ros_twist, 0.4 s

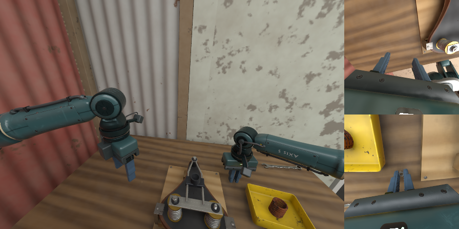R 512 -172 23, 1 -1 -100, -10 99 -1, 12. L 353 204 175, 1 0 -100, -49 -87 0, 60. Base. Camera 121 17 468, 90 17 -40, 18 -98 0

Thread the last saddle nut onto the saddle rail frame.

right_twist: {linear: {x: -0.036, y: 0.022, z: 0.215}, angular: {x: 0.00, y: 0.00, z: 0.78}}
right_gripper: {position: 0.000}
left_twist: {linear: {x: 0.000, y: 0.000, z: 0.000}, angular: {x: 0.00, y: 0.00, z: 0.00}}
left_gripper: {position: 0.060}
cmd_vel: {linear: {x: 0.000, y: 0.000}, angular: {z: 0.000}}
